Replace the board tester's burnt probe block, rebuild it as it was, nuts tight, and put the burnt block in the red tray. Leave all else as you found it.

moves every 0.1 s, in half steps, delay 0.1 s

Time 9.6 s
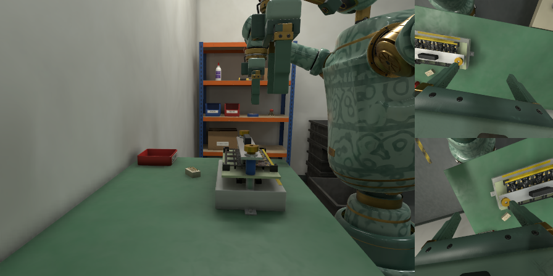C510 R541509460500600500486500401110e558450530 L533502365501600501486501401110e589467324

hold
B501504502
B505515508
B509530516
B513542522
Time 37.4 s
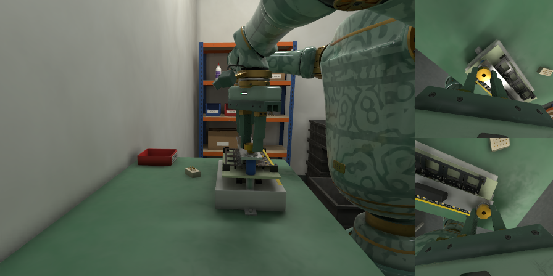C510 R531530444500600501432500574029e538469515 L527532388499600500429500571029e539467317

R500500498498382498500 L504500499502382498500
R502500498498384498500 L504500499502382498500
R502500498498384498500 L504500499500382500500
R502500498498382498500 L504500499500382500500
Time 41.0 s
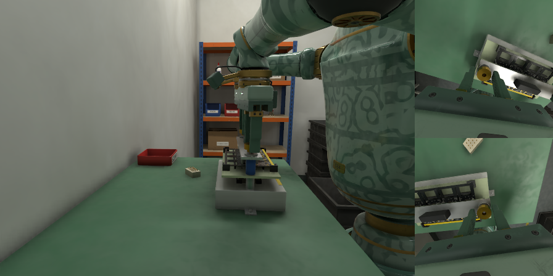C510 R531531444501600500519500598038e538478516 L528531388500600500514500599038e538477317

R502500500502614500500 L502500498500616500500
R502500500500616502500 L500498500500616500500
R500498500500616502500 L500498502500616500500
R500498500500612500500 L502500500500614502500
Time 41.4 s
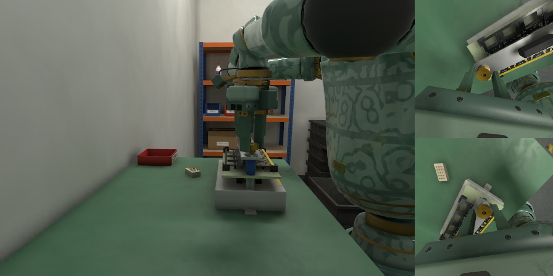C510 R531531444500600500588500548038e538484516 L528531388500600500585500552038e538485317

R502500500502596500500 L502500500500596500500
R502500500502574500462 L500500500500574500462
R502500500500542500500 L500500500500542500500
R502500500500514500500
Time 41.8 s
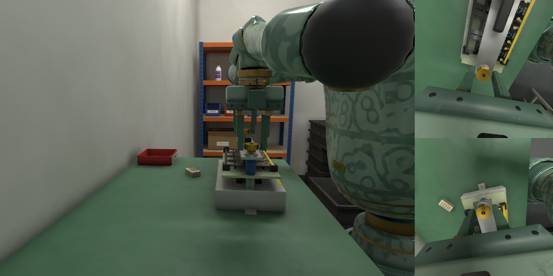C510 R531530444500600500599500485029e539489515 L527531388500600500599500489029e539490318

Le498508502
hold
L502500502500500500500
hold
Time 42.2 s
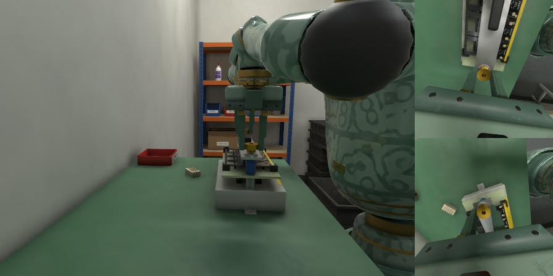C510 R531530444500600500598500482028e538489515 L527531388500600500599500487028e539491318

hold
R502500500500470500500 L502500502500470500500
R502500500500438500500 L504500501500438500500
R502500500500410500500 L504500501500410500500
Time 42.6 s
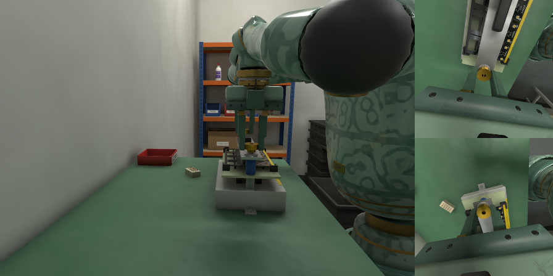C510 R531530444500600500600500505028e538487515 L528531388500600500600500509028e539489318

R502500500498392500500 L504500501500392500500
R500500500498386500500 L502500502500384500500
R500500500500384500500 L502500502502382500500
R500500500500384500500 L502500502502382500500
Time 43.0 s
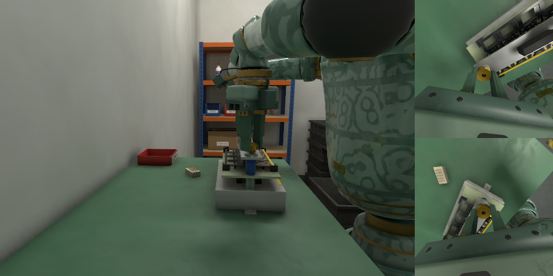C510 R532530444500600500563500578028e538480516 L528531388500600500560500580028e538480317

R500500500500384500500 L502500502500382500500e500468498
R500500500500384500500 L502500502502380500500
R500500500500382498500 L502500502502380500500
R500500500500382498500 L502500500502382500500
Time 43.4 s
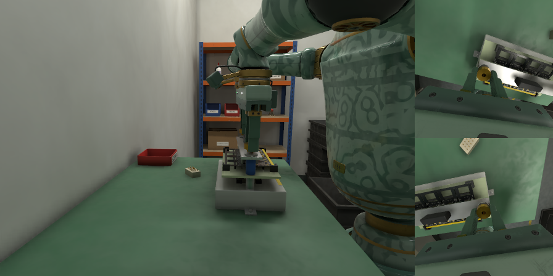C510 R532530444500600500480500598028e538473516 L528531388499600500477500597028e538473317

R500500498498384500500 L502500500502382500500
R500500498498384500500 L504500499502382500500
R500500498498384498500 L504500499502380500500
R500500498498384498500 L504500499502380500500
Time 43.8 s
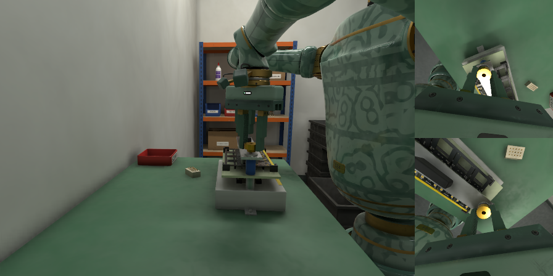C510 R531530444500600500407500538028e538467515 L527531388500600500406500534028e539465318

R500500498498384500500 L504500499502382500500
R500500498498382500500 L504500499500382500500
R502500498500382498500 L504500499500382500500
R502500498500384498500 L504500499500380500500
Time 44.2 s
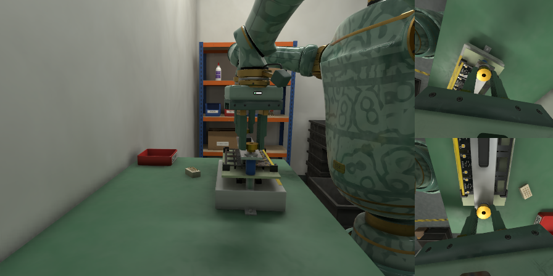C510 R531530444500600500407500462028e539462515 L527531388500600500409499459028e539457319

R502500498500384498500 L506500499500382500500
R502500498500382498500 L506500499502382500500
R504500497500382498500 L506500499502380500500
R504500497500384498500 L506500499500382498500
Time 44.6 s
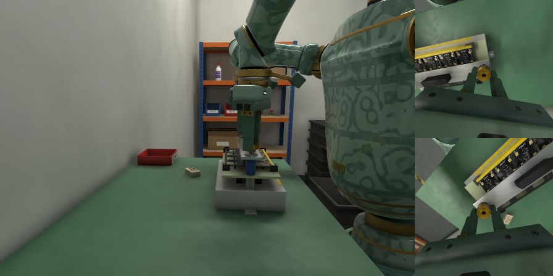C510 R531530444500600500470500405028e539458514 L527531388499600500474500404028e541449322

R502500500500388498500 L506502499500386498500
R502500500500404500500 L506502499500400500500
R502500500500426500500 L506500499502422500500
R502500500500458500500 L506502499502456498500
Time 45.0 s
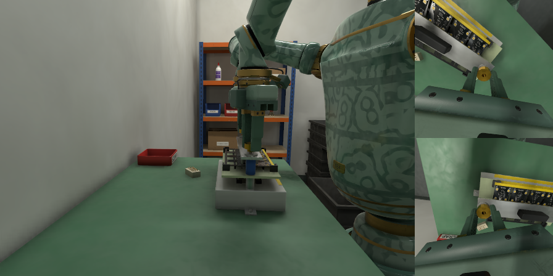C510 R531530444500600500540500408028e540455513 L527531388499600500544500410028e543441326

R502500500500486500500 L506502499500484498500
hold
hold
R502494500 L506494501
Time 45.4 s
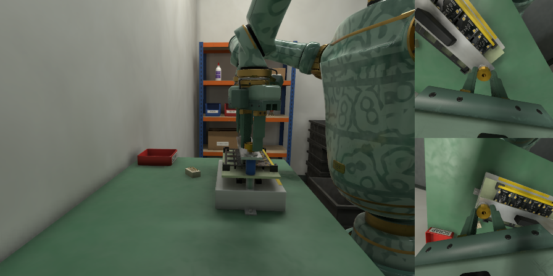C510 R531530444500600500546500411028e540455513 L527531388500600500550500413028e543441327

R502488500500500500500 L506488501
R502488500
hold
hold
